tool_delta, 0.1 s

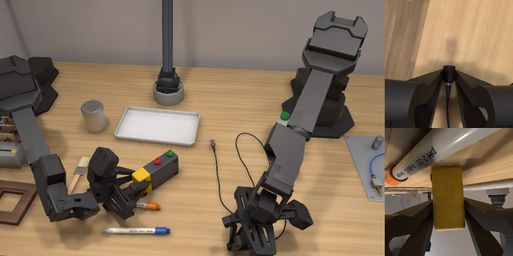R -114 616 495, 68 35 65, -69 -1 73, 32. L 94 650 346, -27 96 -5, -12 1 99, 15. Camera 662, 0 67 74, 100 -1 0

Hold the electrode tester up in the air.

R497501499499500504490 L498504497498498501490
